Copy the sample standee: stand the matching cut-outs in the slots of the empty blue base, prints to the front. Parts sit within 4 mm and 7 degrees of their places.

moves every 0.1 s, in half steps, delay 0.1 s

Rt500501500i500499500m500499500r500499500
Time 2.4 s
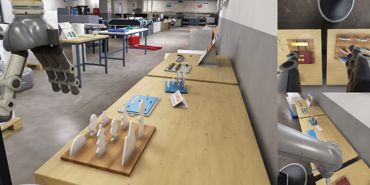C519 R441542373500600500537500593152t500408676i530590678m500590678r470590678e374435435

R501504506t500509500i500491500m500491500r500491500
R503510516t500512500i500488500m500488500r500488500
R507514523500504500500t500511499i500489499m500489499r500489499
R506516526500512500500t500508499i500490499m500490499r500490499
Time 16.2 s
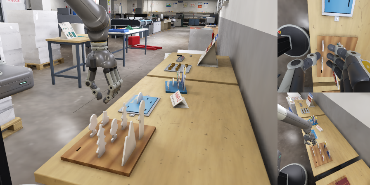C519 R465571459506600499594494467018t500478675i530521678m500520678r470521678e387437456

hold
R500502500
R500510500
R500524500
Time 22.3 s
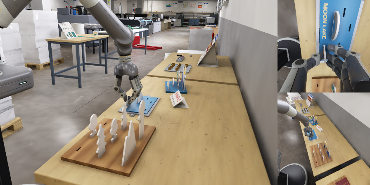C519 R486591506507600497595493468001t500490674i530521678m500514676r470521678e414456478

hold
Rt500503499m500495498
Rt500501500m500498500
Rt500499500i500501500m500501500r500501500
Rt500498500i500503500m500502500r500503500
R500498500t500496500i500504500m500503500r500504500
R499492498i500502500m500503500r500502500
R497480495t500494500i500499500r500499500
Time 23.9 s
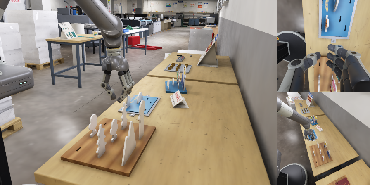C519 R474579477507600498594492468018t500478676i530521678m500520678r470521678e399443463

R461488406
R461488406m500501500
R461486406
R461488408501502502500
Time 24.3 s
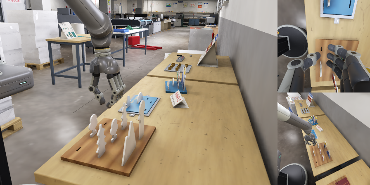C519 R467577459507600498594493468019t500477676i530521678m500520678r470521678e393439457

R464490413
R470490425499500503500
R476492441
R482494458
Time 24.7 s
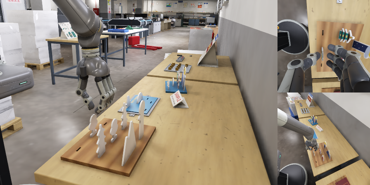C519 R459575440506600498594494467020t500477676i530521678m500521678r470521678e385436450

R490496474
R495498489
R498500496
hold
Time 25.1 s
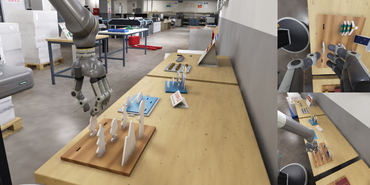C519 R457574436506600498594494467020t500477676i530521678m500521678r470521678e384436450

hold
R500512500
R500524500
R500538500
R500546500
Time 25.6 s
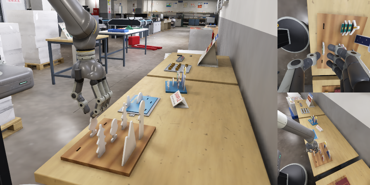C519 R457577436506600498594494467020t500477676i530521678m500521678r470521678e386436449

R500540500
R500526500
R498510501
hold
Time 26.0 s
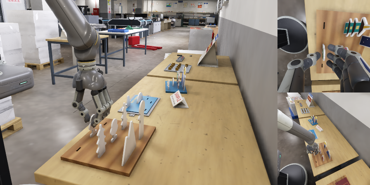C519 R457585436505600498594494467020t500477676i530521678m500521678r470521678e392439448

hold
hold
Rt500504501m500498501
R500500500t500507498m500495498
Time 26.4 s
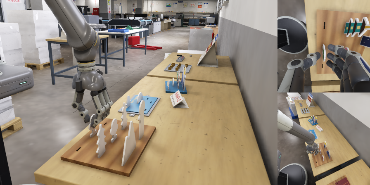C519 R457585436506600498594494467020t500478676i530521678m500521678r470521678e392439448

Rt500508498m500494498
Rt500508497m500495498
Rt500507498m500495498
Rt500506498m500495498
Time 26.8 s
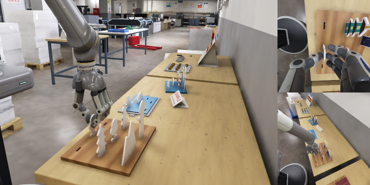C519 R457585436506600498594494467005t500486674i530521678m500515677r470521678e392439448

Rt500506499m500495498
Rm500495498
hold
Rm500494498
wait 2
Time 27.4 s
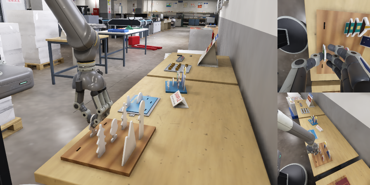C519 R457585436506600498594494467001t500489674i530521678m500514676r470521678e392439448

R500492500
R500484500
R500474500
R500470500
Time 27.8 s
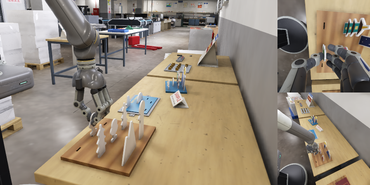C519 R457583436506600498594494467001t500489674i530521678m500514676r470521678e391438448

R500478500
hold
hold
hold
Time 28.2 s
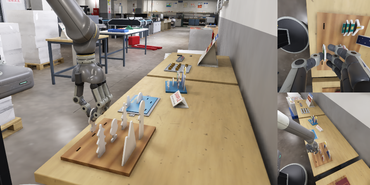C519 R457579436506600498594494467001t500489674i530521678m500514676r470521678e387437449

R503482505
R510466515
R524464544
R540474574
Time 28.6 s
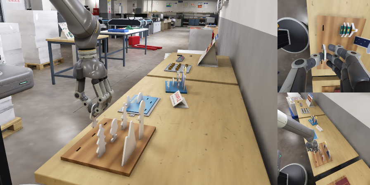C519 R459574439506600498594494467001t500489674i530521678m500514676r470521678e385436450

R551486591
R553494594
R552498593
R553498594
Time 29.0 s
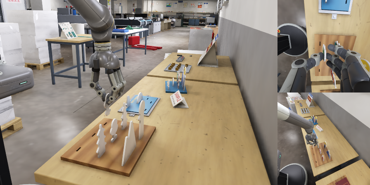C519 R470572458505600497594494467001t500489674i530521678m500514676r470521678e390438455

R553500594501498497500
R553500594
R552498593
R555498594
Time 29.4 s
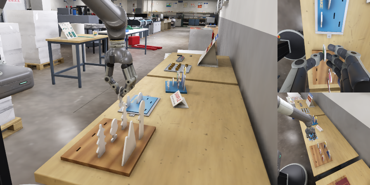C519 R481571479506600498594494468001t500489674i530521678m500514676r470521678e399442462

R553500594
R553500594
R552498593501498497500
R553498594
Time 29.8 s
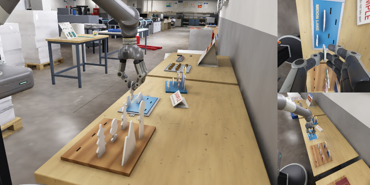C519 R493571500506600497594494468001t500489674i530521678m500514676r470521678e408450471

R553500594
R552502593
R550508589
R548518584
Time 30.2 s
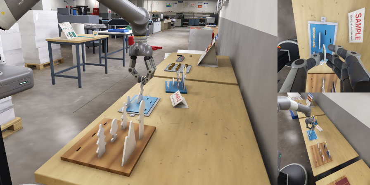C519 R506572523506600497595493468001t500489674i530521678m500514676r470521678e420464484

R536536565
R522546540
R511540517
R504528505
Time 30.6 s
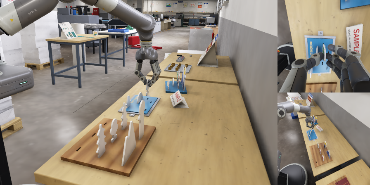C519 R511579533506600497595493469001t500489674i530521678m500514676r470521678e425475491

R500514500
hold
hold
hold
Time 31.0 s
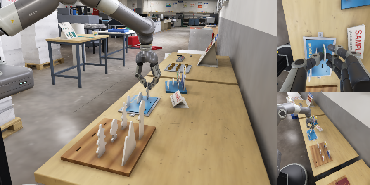C519 R511582534507600498595493469001t500489674i530521678m500514676r470521678e426476491

hold
R500502500
R500506500
R500508500
R499510498
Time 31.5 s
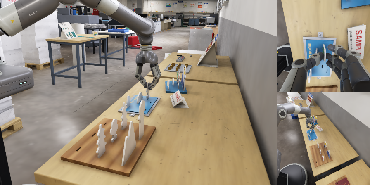C519 R511583534507600498595493469001t500489674i530521678m500514676r470521678e426477491

R499512498
R500514500499500498500
R500510500
hold
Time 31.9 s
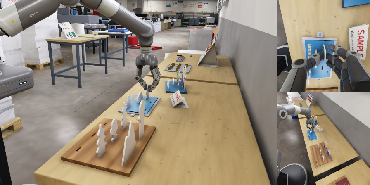C519 R511586534508600498595492469001t500490674i530521678m500514676r470521678e427477492

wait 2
Rt500502499m500497499
Rt500499500m500499500
Rt500498500i500502500m500502500r500502500
Rt500497500i500503500m500503500r500503500
R500498500t500497500i500503500m500503500r500503500
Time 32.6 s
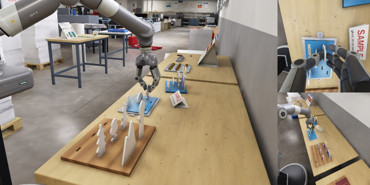C519 R511586534508600498595492469004t500488674i530522678m500515676r470522678e426477492

R500492500t500496500i500500499r500500499
R499476498t500493501i500498500m500502501r500498500
R496460491t500493501m500502501
R487450464t500494501i500498500m500502501r500498500
